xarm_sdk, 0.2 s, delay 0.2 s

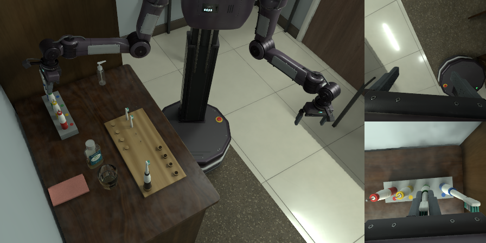R 251 -705 167, 14 -24 -96, -87 -49 0, 11. L 375 457 106, 0 0 -100, 0 -100 0, 110. Base. Camera 1217 -239 1256, -59 8 -80, 4 100 7
right.set_servo_cartesian([251.0, -705.4, 166.6, 180.0, -16.0, -60.5])
right.set_gripper_position(88)
left.set_servo_cartesian([375.3, 456.5, 106.4, -180.0, 0.1, 0.0])
left.set_gripper_position(850)
base.move(0.0, 0.0, 0.0)

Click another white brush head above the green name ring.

right.set_servo_cartesian([250.4, -705.9, 161.6, 180.0, -15.9, -61.0])
right.set_gripper_position(204)
left.set_servo_cartesian([375.3, 456.6, 106.3, -180.0, 0.1, 0.0])
